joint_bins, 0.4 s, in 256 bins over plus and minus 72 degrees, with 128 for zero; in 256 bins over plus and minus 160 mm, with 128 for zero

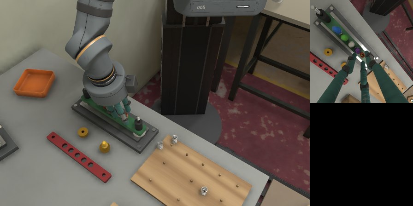R joints 43 -10 48 105 -11 46 -98, 441 -272 85, -17 13 -98, -77 60 21, 33. Torso joints 841. Base. Camera 940 -192 737, -64 2 -77, 3 100 0

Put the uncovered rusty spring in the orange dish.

128 128 130 130 130 123 128 45 128 128 128 128
